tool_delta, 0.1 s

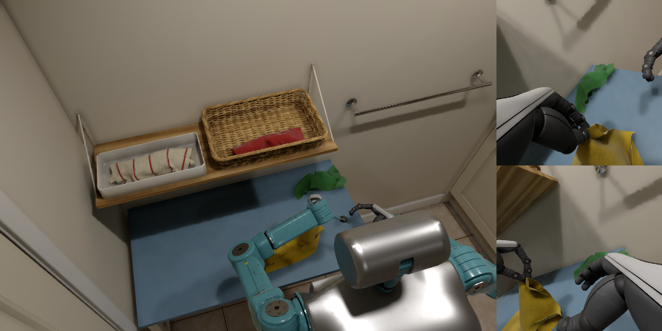R 375 1288 719, -93 32 -20, -23 -4 97, 59, tips 15 10 125, 21 84 125, 4 84 125. L 207 1240 721, 0 100 0, 2 0 -100, 0, tips 17 -46 121, 22 -56 125, 4 -50 123. Base. Camera 1386, -3 79 61, 100 3 0

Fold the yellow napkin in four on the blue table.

R501501507501505500501t500500500i500500500m500500500 L498513478500500495500t503472484i497525487m501507496 B500500500
